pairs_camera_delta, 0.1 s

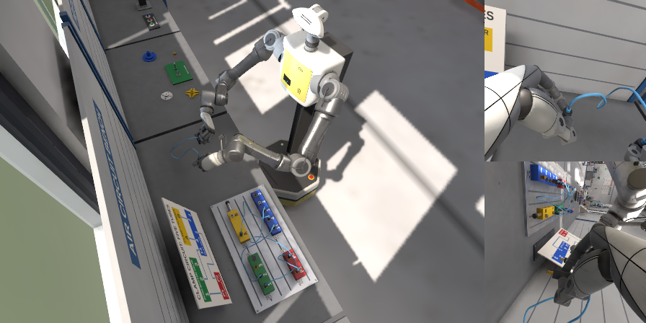R -225 -104 1461, -61 78 12, 68 59 -44, 2, tips 18 38 122, 19 62 123, 7 49 67, -11 47 60. L -215 -8 1406, -48 -6 88, 74 -57 37, 2, tips 18 -38 122, 20 -63 122, 7 -49 67, -11 -46 60. Base. Camera 1406, 0 -54 -84

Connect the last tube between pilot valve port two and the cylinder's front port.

R: position x=+1 y=+0 z=+0 rotation rx=+0.1 ry=+0.0 rz=+0.1 grip=-2 thumb thumb_x=-1 thumb_y=+12 thumb_z=-5 index index_x=+2 index_y=-11 index_z=-6 middle middle_x=+0 middle_y=+0 middle_z=-1 ring ring_x=+0 ring_y=+0 ring_z=+0 | L: position x=+1 y=+0 z=+0 rotation rx=+0.1 ry=+0.0 rz=+0.1 grip=-2 thumb thumb_x=+1 thumb_y=-12 thumb_z=-5 index index_x=+2 index_y=+10 index_z=-5 middle middle_x=+0 middle_y=+0 middle_z=+0 ring ring_x=+0 ring_y=+0 ring_z=+0 | base forward=+16 left=+28 turn_left=+6.2
